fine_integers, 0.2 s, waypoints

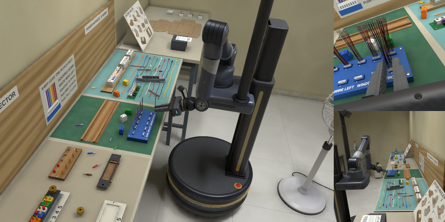R 348 312 67, 94 1 -34, 0 -100 -2, 13. Base. Camera 165 1489 922, 9 -80 -59, -98 -17 8
34751,31240,6672,-25574,128,-17937,1295,0,0,0

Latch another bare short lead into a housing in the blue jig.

36449,31063,6136,-25594,49,-17959,46,-1,-7,0
